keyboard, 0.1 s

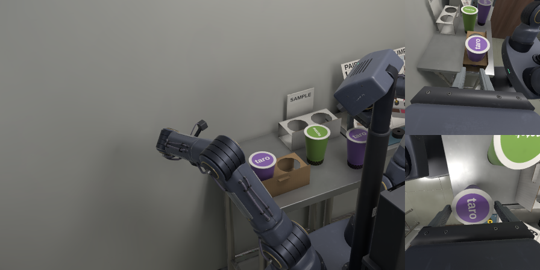R 485 1153 1545, 0 100 0, -40 0 92, 103. L -2 1105 1388, 72 62 32, 41 0 -91, 32. Base. Camera 1283, -4 58 81, 100 6 0

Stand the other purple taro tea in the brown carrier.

R> w1 x4
